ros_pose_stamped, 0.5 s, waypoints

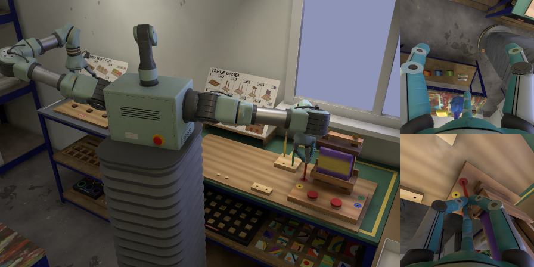R 363 -554 151, -3 -15 -99, -24 -96 16, 3, tips 0 -8 146, 9 5 146, -9 6 146. L 243 459 441, 0 0 -100, 48 -88 0, 142, tips 0 82 147, 71 -41 147, -71 -41 147. Base. Camera -1136 -600 1131, 81 29 -50, 32 -95 -3
right_pose: {position: {x: 0.3635, y: -0.5540, z: 0.1508}, orientation: {x: 0.990, y: -0.120, z: -0.008, w: 0.078}}
right_gripper: {position: 0.0031}
right_thumb: {thumb_x: 0.0000, thumb_y: -0.0078, thumb_z: 0.1456}
right_index: {index_x: 0.0089, index_y: 0.0054, index_z: 0.1463}
right_middle: {middle_x: -0.0089, middle_y: 0.0057, middle_z: 0.1463}
left_pose: {position: {x: 0.2432, y: 0.4593, z: 0.4409}, orientation: {x: 0.969, y: 0.246, z: -0.001, w: 0.002}}
left_gripper: {position: 0.1421}
left_thumb: {thumb_x: 0.0000, thumb_y: 0.0820, thumb_z: 0.1466}
left_index: {index_x: 0.0711, index_y: -0.0410, index_z: 0.1465}
left_middle: {middle_x: -0.0711, middle_y: -0.0410, middle_z: 0.1466}
base: {forward: 0.0000, left: 0.0000, turn_left: 0.000}

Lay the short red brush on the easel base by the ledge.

right_pose: {position: {x: 0.3639, y: -0.5540, z: 0.1497}, orientation: {x: 0.990, y: -0.120, z: -0.008, w: 0.079}}
right_gripper: {position: 0.0088}
right_thumb: {thumb_x: 0.0000, thumb_y: -0.0110, thumb_z: 0.1456}
right_index: {index_x: 0.0117, index_y: 0.0069, index_z: 0.1463}
right_middle: {middle_x: -0.0118, middle_y: 0.0075, middle_z: 0.1463}
left_pose: {position: {x: 0.2430, y: 0.4591, z: 0.4410}, orientation: {x: 0.969, y: 0.246, z: -0.001, w: 0.002}}
